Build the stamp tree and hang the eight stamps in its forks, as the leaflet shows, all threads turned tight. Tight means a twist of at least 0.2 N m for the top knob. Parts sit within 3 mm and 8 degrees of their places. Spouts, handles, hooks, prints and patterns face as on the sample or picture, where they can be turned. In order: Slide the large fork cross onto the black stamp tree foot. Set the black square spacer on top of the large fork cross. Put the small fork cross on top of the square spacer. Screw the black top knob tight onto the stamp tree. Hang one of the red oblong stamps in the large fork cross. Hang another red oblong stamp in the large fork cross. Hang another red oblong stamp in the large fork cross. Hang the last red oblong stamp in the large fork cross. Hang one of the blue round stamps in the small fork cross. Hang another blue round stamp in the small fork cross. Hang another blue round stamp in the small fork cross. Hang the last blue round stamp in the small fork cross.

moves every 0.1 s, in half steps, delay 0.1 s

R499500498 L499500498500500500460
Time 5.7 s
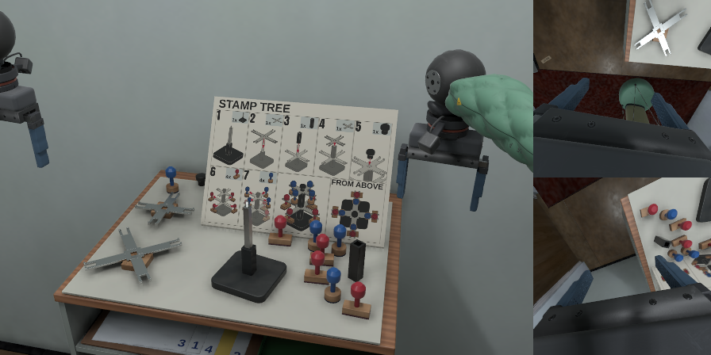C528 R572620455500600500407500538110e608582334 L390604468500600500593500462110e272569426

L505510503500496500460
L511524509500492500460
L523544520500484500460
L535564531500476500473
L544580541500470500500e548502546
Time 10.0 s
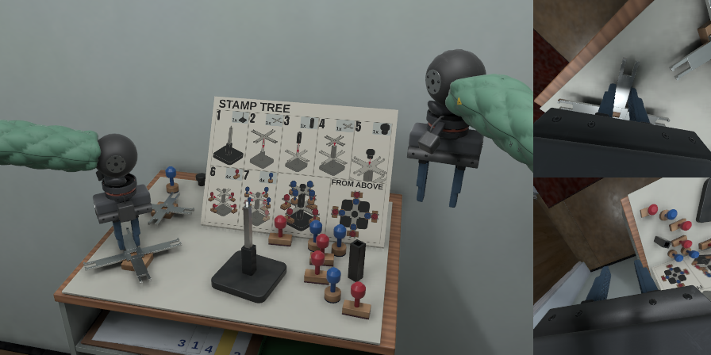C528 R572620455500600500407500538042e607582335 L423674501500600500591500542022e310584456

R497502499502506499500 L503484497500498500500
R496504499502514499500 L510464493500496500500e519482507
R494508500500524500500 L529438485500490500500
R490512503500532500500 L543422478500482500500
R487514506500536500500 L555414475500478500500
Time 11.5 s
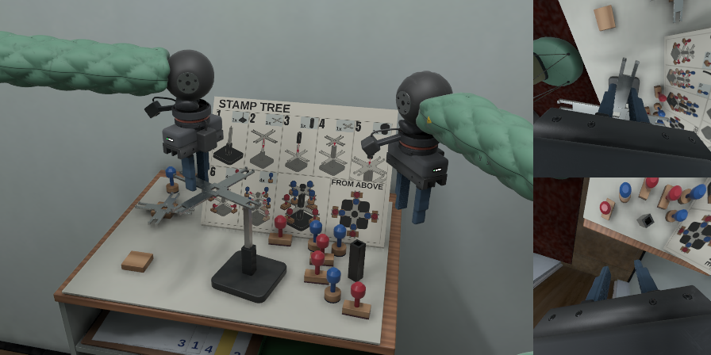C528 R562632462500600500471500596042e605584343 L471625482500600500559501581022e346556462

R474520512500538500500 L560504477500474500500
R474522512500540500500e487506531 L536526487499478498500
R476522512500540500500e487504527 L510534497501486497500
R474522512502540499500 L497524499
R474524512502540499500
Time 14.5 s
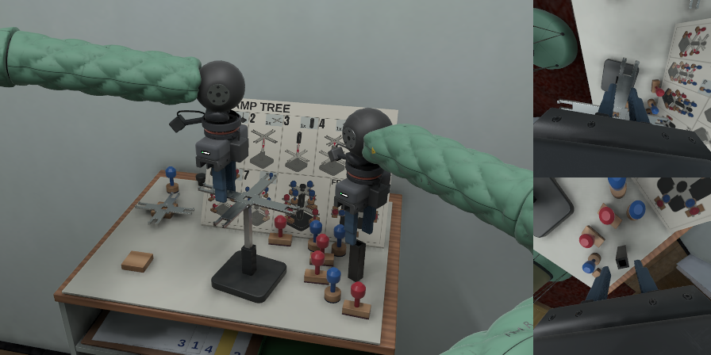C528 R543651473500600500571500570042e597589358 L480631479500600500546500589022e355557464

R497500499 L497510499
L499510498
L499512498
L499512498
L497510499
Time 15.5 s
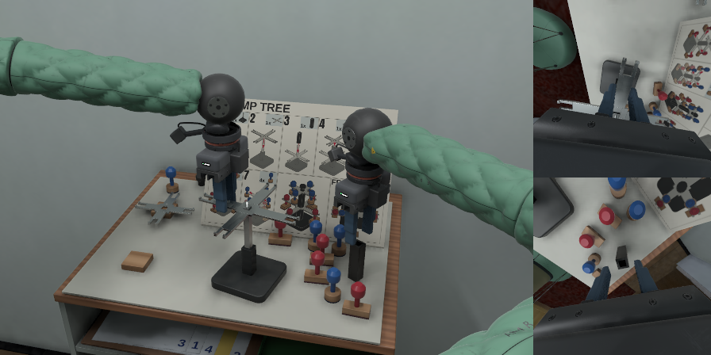C528 R543651473500600500571500570042e597589358 L480636479501600500546500589022e355560465

R497522499 L499530498
R498532501499502498500 L497552499
R500534500 L497562499e518532509
R499532498 L497568499e518534509
R499524498 L499562498e518536509
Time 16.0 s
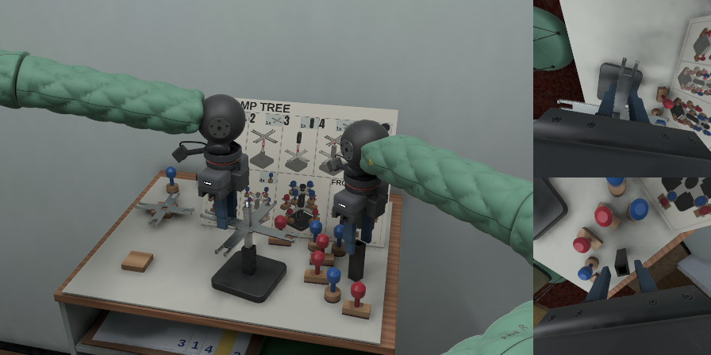C528 R543659473500600500572500569042e597592359 L480651479500600500546500589022e357565466

R497514499 L499548498e513532509
L497532499
L497516499
hold
hold
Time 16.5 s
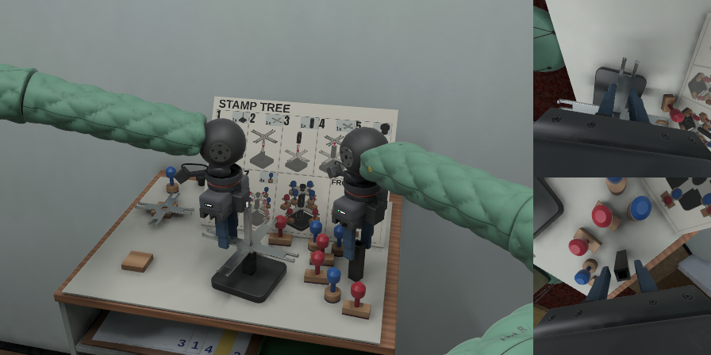C528 R543660473500600500572500569042e597593359 L480657479501600500546500589022e357569467

R499500498500500500460 L499500498500500500521
R499500498500500500460
R499500498500500500460
R497500499500500500470
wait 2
R497496499 L497498499
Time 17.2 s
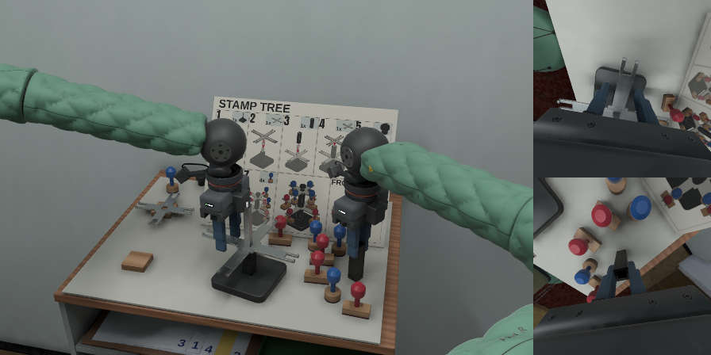C528 R543660473500600500572500569021e597593359 L480657479501600500546500589043e357569467

R496484499 L496484499500504500500
R492466500 L493470504500510500500
R480442504500498500500 L487464512500520500500
R467422508500494500500 L479470521500530500500
R451414511500492500500 L474482531500536500500
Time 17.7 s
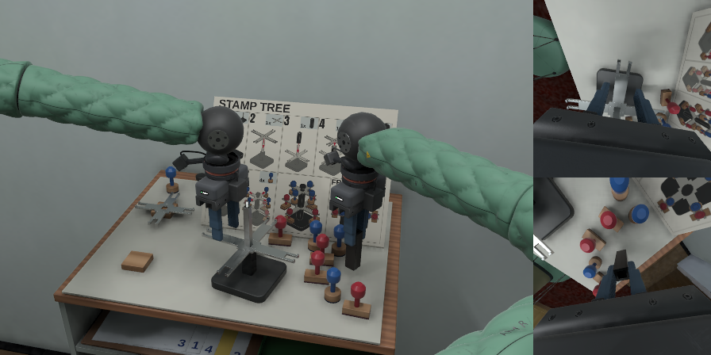C528 R540648475500600500571500571021e595588361 L477650482501600499558500582043e354568467

R440412510500492500500 L467492542500538500500e485510500
R433418506500490500500 L460502552500538500500e481512500
R429422501500490500500 L454508562502538499500
R422424497500488500500 L449514570502538499500
R421426495500488500500 L445518578500538500500
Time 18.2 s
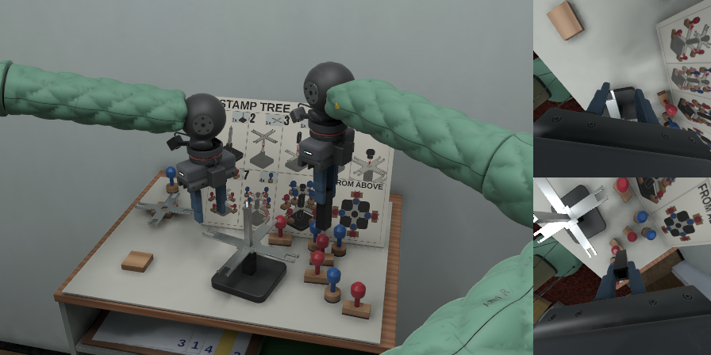C528 R520625476500600500563500578021e589579369 L466651499501600500584500554043e346571466

R419428494500486500500 L444522582500538500500e484530503
R420432491500486500500 L443524585502538499500e486528502
R415434491500486500500 L444524584503538501500e492526502
R415442491500484500500 L448524583503538501500e499532504
R420470491500484500500 L455522583500538500500e508532506
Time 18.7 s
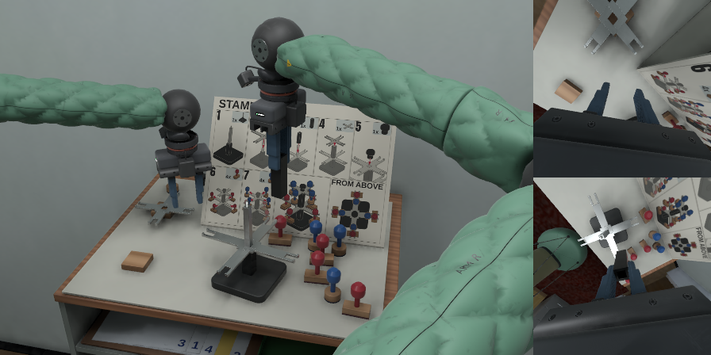C528 R501609475501600500553500585021e580569377 L453657519500600500597500525043e339577466

R427498489500484500500 L457526583500538500500e515534508
R453522491500490500500 L464524580502538499500e524532509
R477530494501494502500 L469524581503540501500e532530509
R494524495 L475524575503538501500
L481522569502534499500
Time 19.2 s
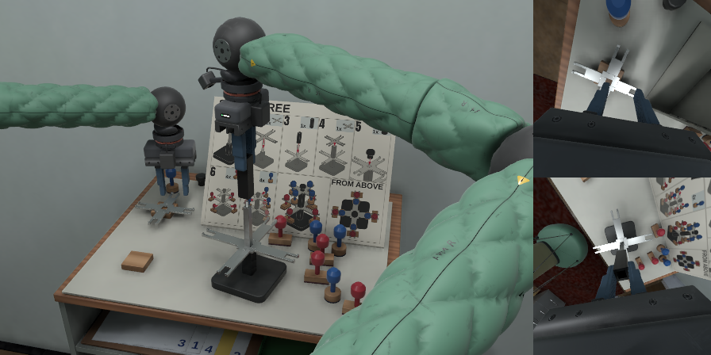C528 R490613474500600500546500589021e576571382 L443663541500600500600500490043e342584467

L484518551502526499500
L491512532503518501500
L496502516
L501500502500502500500
L499500498500500500500
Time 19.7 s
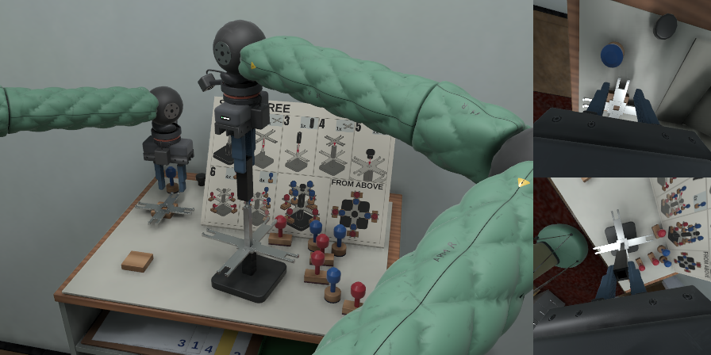C528 R489612474500600500546500589021e576571382 L440666550500600500597500476043e345587468

hold
L501500497
hold
R503500497 L503498497
L503498495
hold
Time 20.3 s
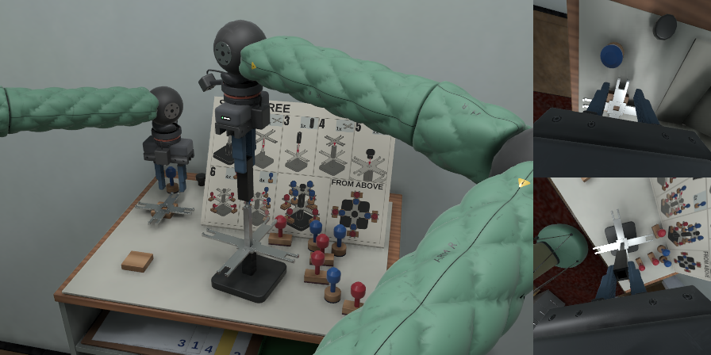C528 R490612474500600500546500589021e576571382 L441666550500600500597500476043e345587468

L501500497
hold
hold
R501504496
R503508495
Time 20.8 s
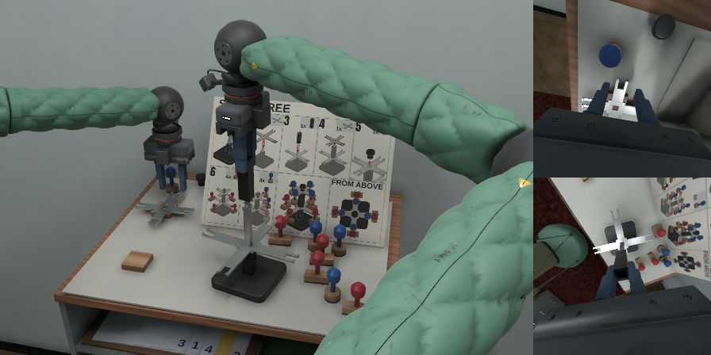C528 R490612474500600500546500589021e576571382 L441666550500600500597500476043e346587468

R503512497
R501512497498500501500
R501514497
R501514497
R501512497
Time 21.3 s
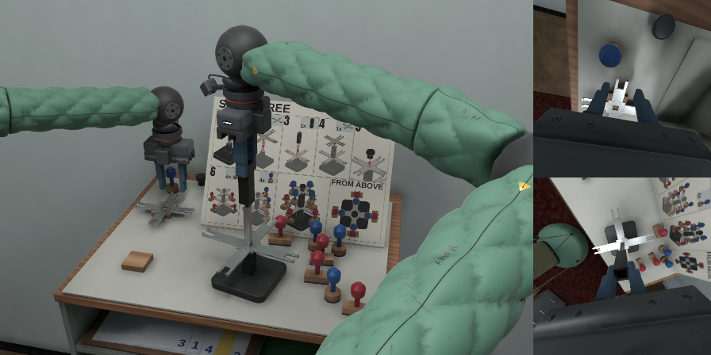C528 R490616473500600499546501589021e577572382 L441666550500600500597500476043e346587468

R501512497e495504506
R501512496
R501512496
R501512497
hold
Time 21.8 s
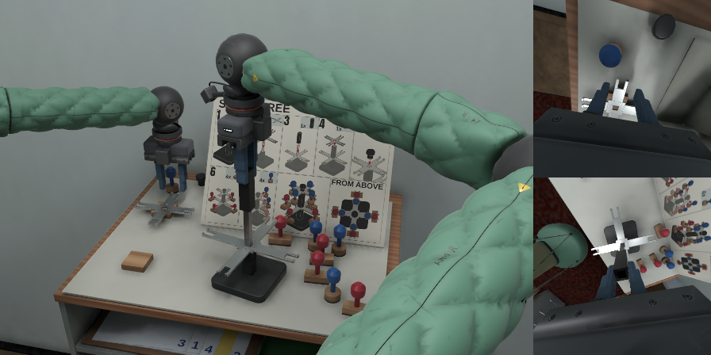C528 R490619473500600499546501589021e577573382 L441666550500600500597500476043e345587468

hold
hold
R501514497 L499514496
R501530497 L499528496e525520507
R501548497 L499538498e525524505
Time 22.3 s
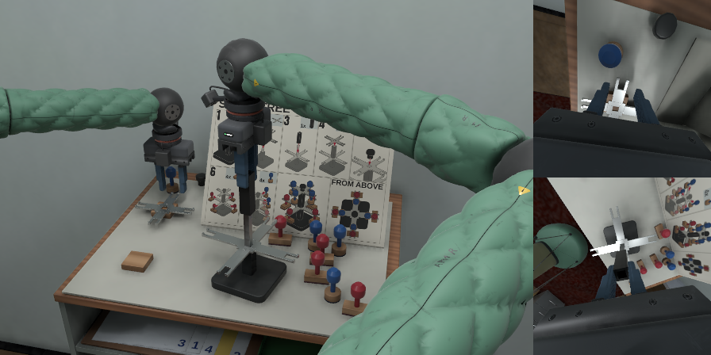C528 R490623474500600499546501589021e577575382 L441670550500600500597500476043e346588468

R499560498 L501532497e525522505
R501568496 L501522496e522516504
R501558497 Le522508504
R501546496
R501534496
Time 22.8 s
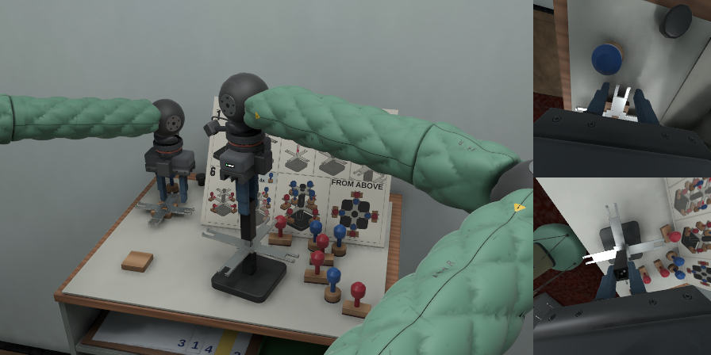C528 R490637473500600499546501589021e578582383 L441674549500600500597500476043e346590468

R501516497
hold
hold
R501502497500500500522 L499500498500500500460
L499500498500500500460
L501498497500500500460
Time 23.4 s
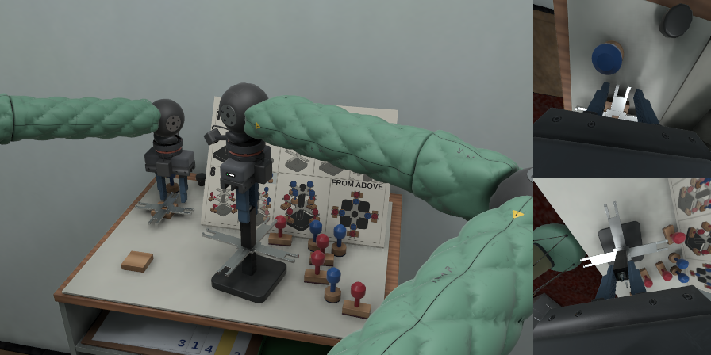C528 R490639473500600499546501589043e578583383 L441674550500600500597500476031e346590468

L501498497500500500469
hold
hold
R506498494503500501500 L501490496
R519494488504502505500 L501476491
R542498474508502512500 L505454475500504500500
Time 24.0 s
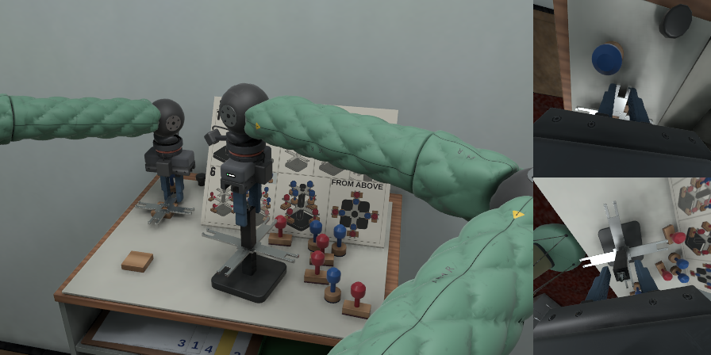C528 R492638473499600500546500589043e580584380 L441671549500600500597500476023e346589468

R566508463512504519500 L509436455501508502500
R586520452514504525500 L518426438501510502500
R591528449515504527500e577550390 L530426428498510501500e501466497
R591532451515504527500 L540434427498510501500e515466500
R588532452514504525500 L553440429498510501500e528472502
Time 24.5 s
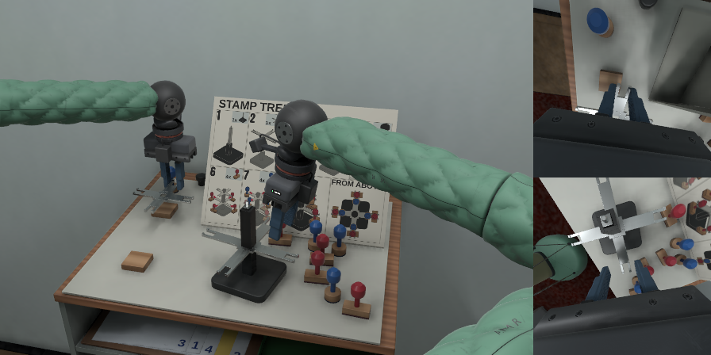C528 R510642463480597512549499587043e600594353 L446655536500600500595500469023e340579466

R590536451514504525500 L564446430498508501500e541476504
R592534451515506527500 L569444433500508500500
R588534452514506525500 L570448434500506500500
R584532455513504523500 L570450434500506500500e556480506
R572528461512502519500 L572452436497506499500e560478504
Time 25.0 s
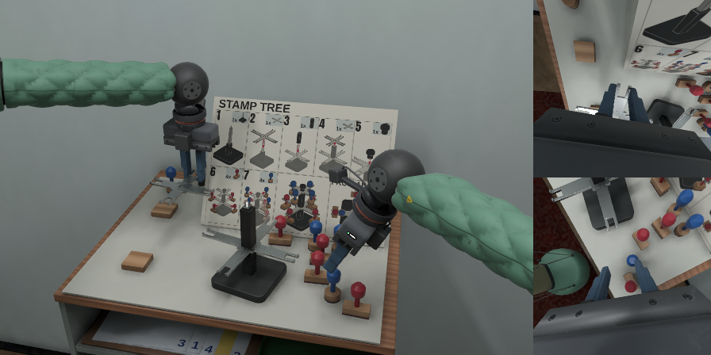C528 R536652449458587526553500585043e612605319 L465640517500600501592501462023e349571467

R550520472511502515500 L573454438497506499500e564480503
R530514482 L573454438500506500500e568480502
R511504495501502504500 L571456438500506500500e567478500
L574456435
R496500499500500500500 L574458433500506500500
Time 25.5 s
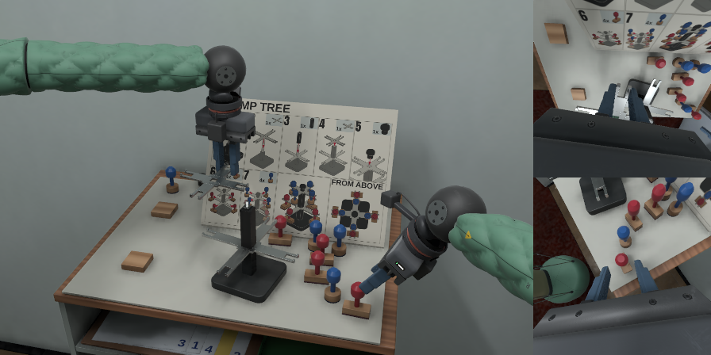C528 R544655445452582531554500584043e614608309 L483629502500600500591500458023e362564466

L567472431500506500500
L552494432e554496498
L530518447497502499500e538506501
L509530470
L498528488
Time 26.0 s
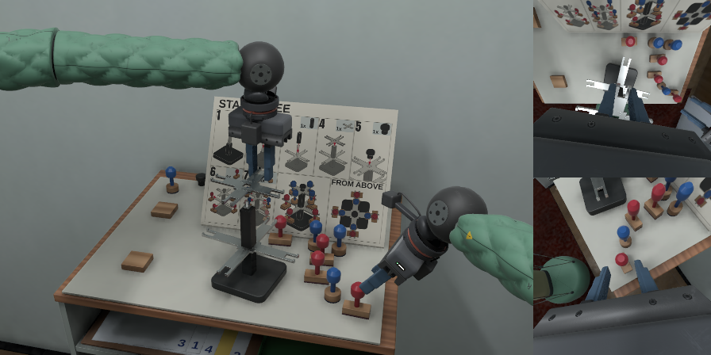C528 R544655445452582531554500584043e614608309 L497626486500600500589500455023e372562466

L496518495500500500500
hold
hold
L497498499
hold
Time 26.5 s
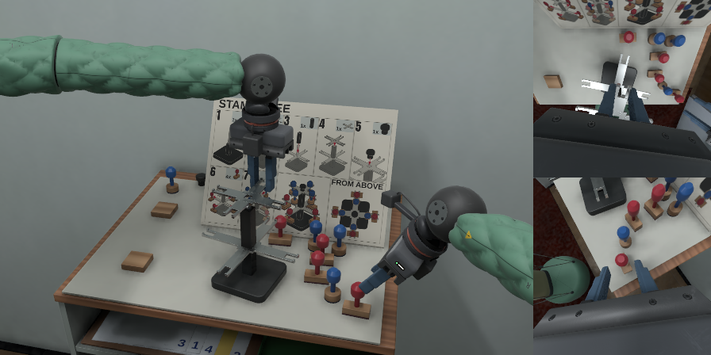C528 R544655445452582531554500584043e614608309 L497630485500600500589500454023e372563466

hold
R494502502 L492500500
L490500501
R494500500
hold
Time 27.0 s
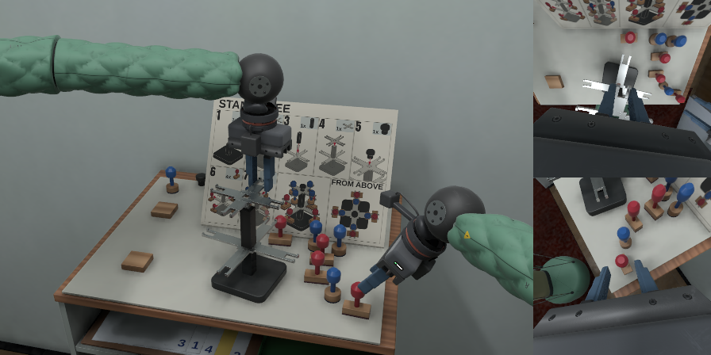C528 R544655446452582531554500584043e614608310 L496630486500600500589500454023e371563466

hold
hold
L497502499
L498506501
L498510501
L497512499
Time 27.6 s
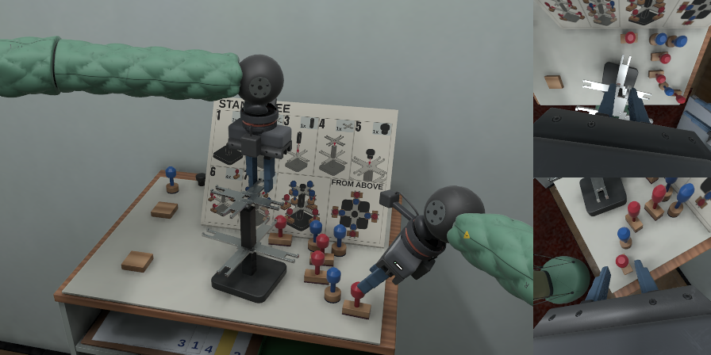C528 R544655446452582531554500584043e614608310 L496631486500600500589500454023e371564467

L497512497
L497512499
L497512499
L497512499
L497512499
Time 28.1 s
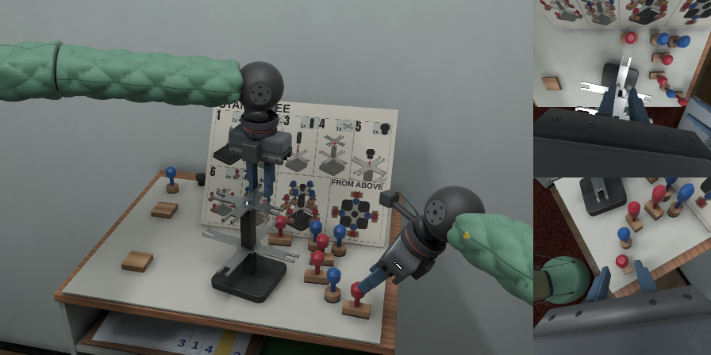C528 R544655446452582531554500584043e614608310 L496634486500600500589500454023e371566467

L497508499
L497504497
hold
L497500499
hold
L497500499500500500520
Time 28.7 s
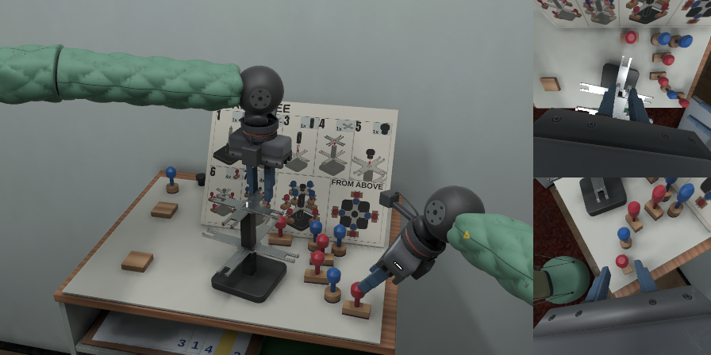C528 R544655446452582531554500584043e614608310 L496635486500600500589500454023e371566467

hold
hold
hold
L494492500
L490476503500498500500
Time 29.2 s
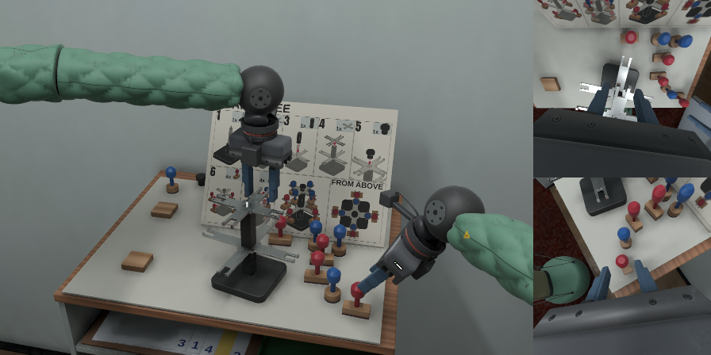C528 R544655446452582531554500584043e614608310 L496634486500600500589500454043e371566467

L472458511500494500500e486482496
L444446522500488500500e463476495
L423450541500484500500e444482494
L418470559500486500500e449498497
L419490575500488500500e454512500
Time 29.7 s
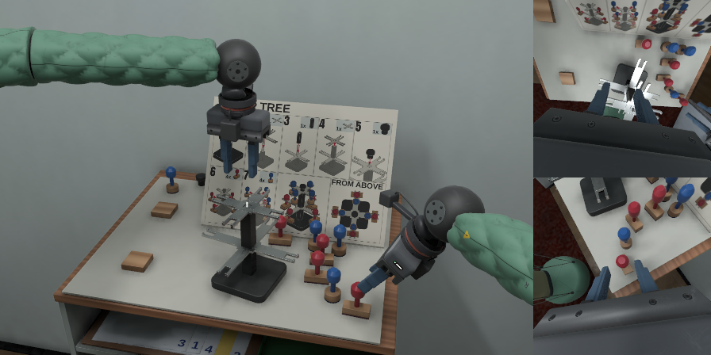C528 R543655445452582531554500584043e614608310 L482623494500600500593500463043e359561465

L422502587500490500500e461520502
L427510588500492500500e471520503
L431514588500494500500e480520502
L432516590e487524504
L434520592500496500500e493526504
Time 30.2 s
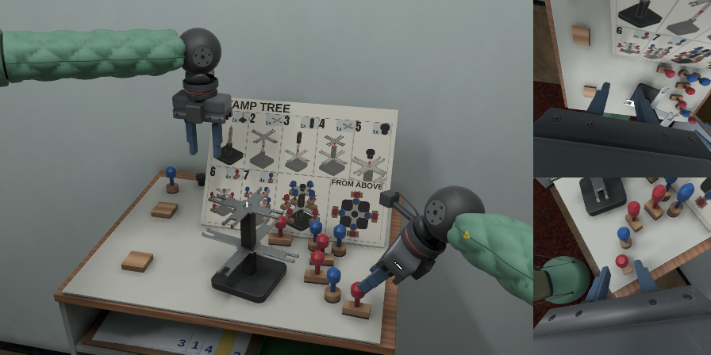C528 R544655446452582531554500584043e614608310 L464626518500600499595500470043e348565465

L437522593502496499500e502530508
L441526594502496499500e509532508
L447532594502496499500e524530511
L454542596501496502500
L468552592501496502500
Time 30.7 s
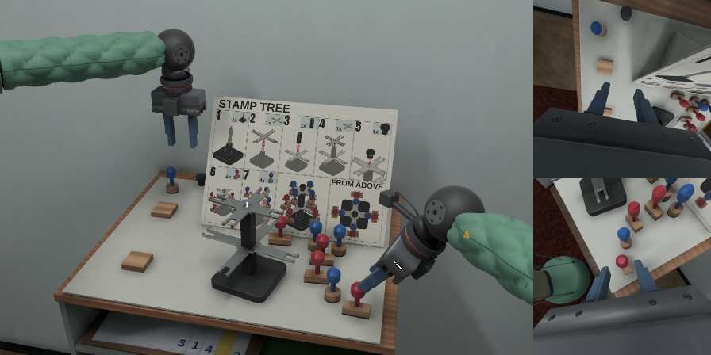C528 R544655446452582531554500584043e614608309 L449633543500600499596500473043e348571467

L480562590502496499500
L494572583502496499500e582552514
L509580577502496499500
L525582568502496499500
L534584556502496499500
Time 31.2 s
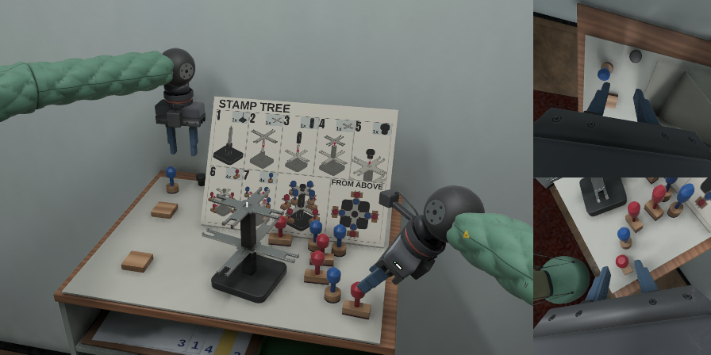C528 R544655446452582531554500584043e614608310 L450654567500600499597499477043e365584470

L536574541
L529556527503498501500
L518532511
L509514501
hold
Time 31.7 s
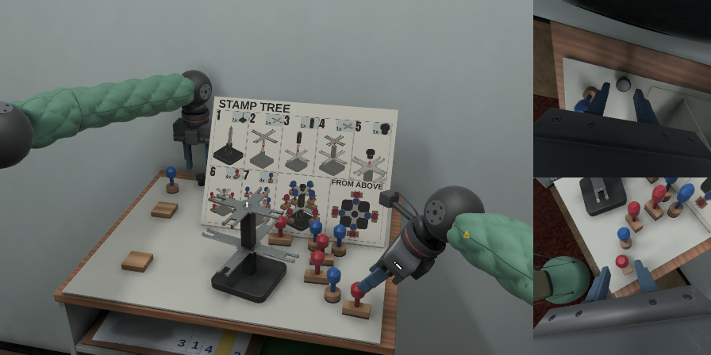C528 R544655446452582531554500584043e614608310 L455664573500600500598500479043e381594470

hold
hold
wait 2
L499500496
hold
L498500494
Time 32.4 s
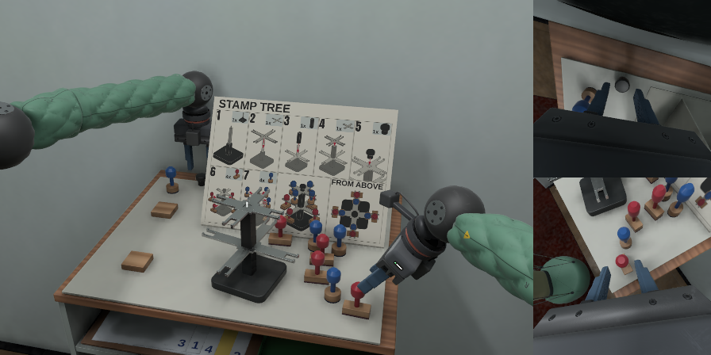C528 R544655446452582531554500584043e614608309 L456664573500600500598500479043e381594470

hold
L497500497
hold
L497510497
L497520497
Re498504513 L497528497e541524496
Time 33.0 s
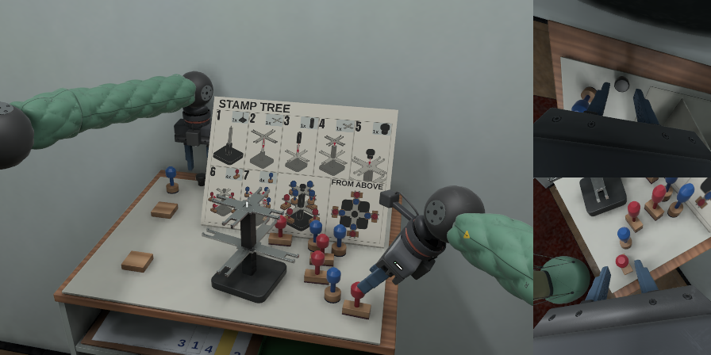C528 R544655446452582531554500584043e614608309 L456666572500600500598500479043e381595470

L497530499e542526495
L497526499e542526495
L497522497
L497512497
hold
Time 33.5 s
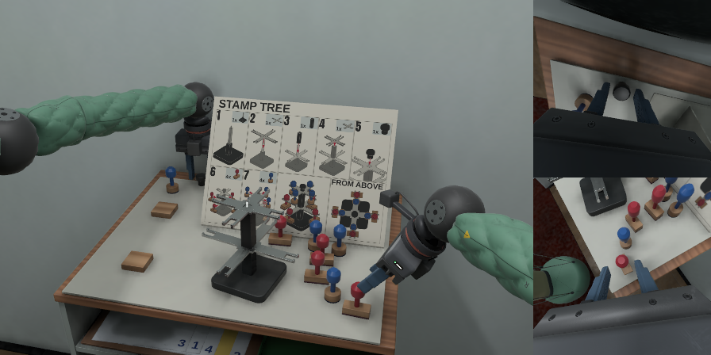C528 R544655446452582531554500584043e614608309 L456672572500600500598500479043e382597470

hold
hold
L497500497500500500460
L497500497500500500460
L497500497500500500460
L497500497500500500461
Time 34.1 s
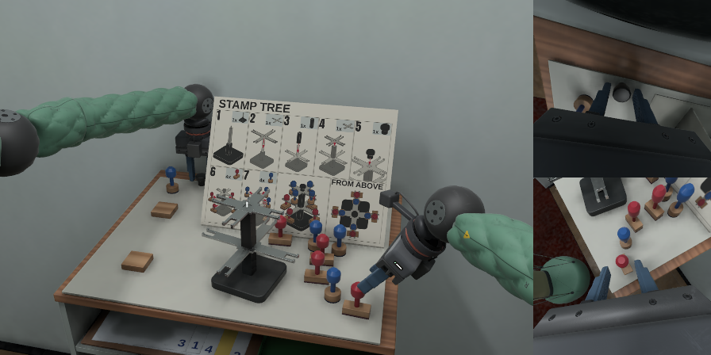C528 R544655446452582531554500584043e614608309 L456673572500600500598500479028e383597470

hold
hold
L496492495
L493476490500498500500
L483450480499492498500
L473428467499488498500
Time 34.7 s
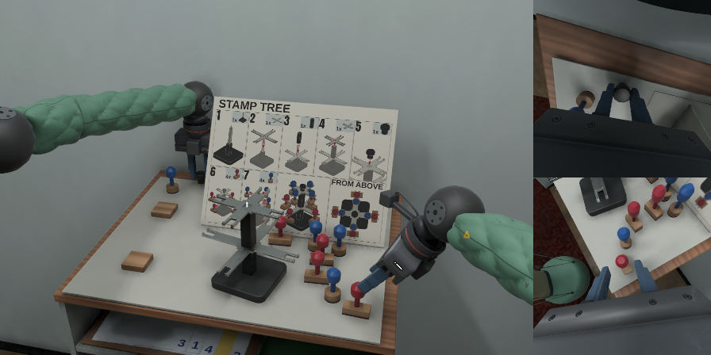C528 R544655446452582531554500584043e614608309 L454666570500600500598500482028e378594470

L463414455500484500500e437448499
L460410445500482500500e432442496
L466412437500480500500e435446493
L477416425498478501500e443452491
L495424416497478499500e453460490
